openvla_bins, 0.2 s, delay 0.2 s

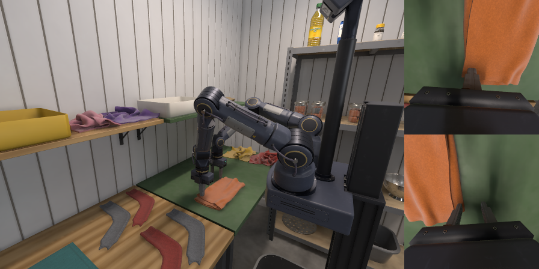R 88 254 1183, -1 97 26, -82 -16 56, 44. L 0 303 990, 0 96 27, 81 16 -56, 0. Base. Camera 585, 1 -96 -27

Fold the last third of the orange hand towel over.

128 131 129 128 128 128 103 128 131 129 128 128 128 0 128 128 128
